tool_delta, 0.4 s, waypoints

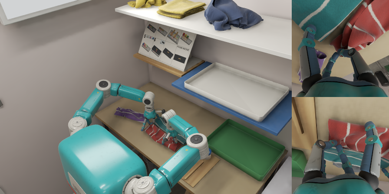R 85 1106 1039, 13 98 12, -23 -9 97, 0, tips 0 -20 123, 76 0 122, 0 -6 122, -75 0 122. L -59 1105 1191, -1 100 -1, 68 0 -73, 0, tips 0 -1 120, 76 0 122, 0 -14 120, -81 0 120. Base. Camera 1153, -5 59 80, 100 8 0

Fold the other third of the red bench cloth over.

R500499500500500500527t500493499i515500492m500530504r482500490 L500500500500500500527t500521503i514500492m500488503r486500490 B500500500
